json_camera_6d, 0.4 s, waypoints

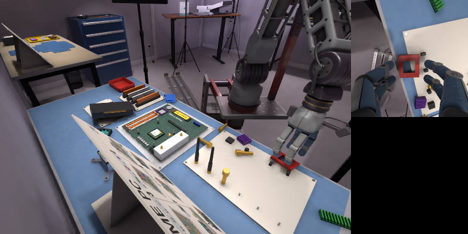R 349 107 528, -12 87 47, -84 17 -52, 63, tips 19 -39 147, 18 40 147, -18 40 147, -18 -40 147. Base. Camera 439, -1 -81 -59
{"arm": {"position": [0.349, 0.107, 0.528], "rotation": [0.537, 0.454, -0.711, -0.836, 0.171, -0.522], "gripper": 0.063, "thumb": [0.019, -0.039, 0.147], "index": [0.018, 0.040, 0.147], "middle": [-0.018, 0.040, 0.147], "ring": [-0.018, -0.040, 0.147]}, "base": [0.000, 0.000, 0.000]}

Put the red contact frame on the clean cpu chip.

{"arm": {"position": [0.343, 0.127, 0.545], "rotation": [0.536, 0.454, -0.712, -0.840, 0.200, -0.504], "gripper": 0.064, "thumb": [0.019, -0.039, 0.147], "index": [0.018, 0.040, 0.147], "middle": [-0.018, 0.040, 0.147], "ring": [-0.018, -0.040, 0.147]}, "base": [0.000, 0.000, -0.001]}
